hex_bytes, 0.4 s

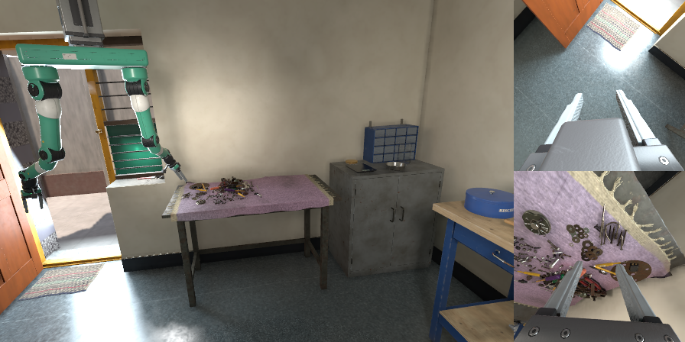R -574 564 1842, 33 88 34, -72 0 70, 56. L -1313 557 1391, -33 91 23, 61 2 79, 56. Base. Camera 714, -2 28 96, 100 5 0

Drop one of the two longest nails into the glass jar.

8DB7FF99F8008008004CC73F8099AE8008008004CC800800800
